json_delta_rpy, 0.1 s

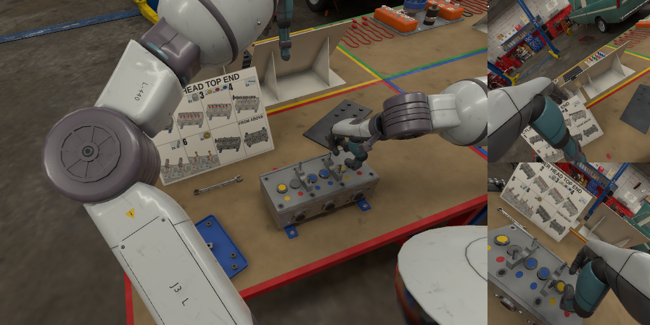R 620 -149 135, 0 0 -100, 99 15 0, 13, tips 24 34 133, 26 82 135, 9 54 90. L 805 -16 437, 0 0 -100, -100 0 0, 119, tips 22 14 152, 30 -130 154, 6 -130 154. Base. Camera 169 248 752, 66 -16 -73, -32 -94 -9

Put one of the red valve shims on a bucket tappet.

{"right": {"position": {"x": 11.4, "y": -2.3, "z": 7.1}, "rotation": {"roll": -0.1, "pitch": 0.4, "yaw": 3.6}}}
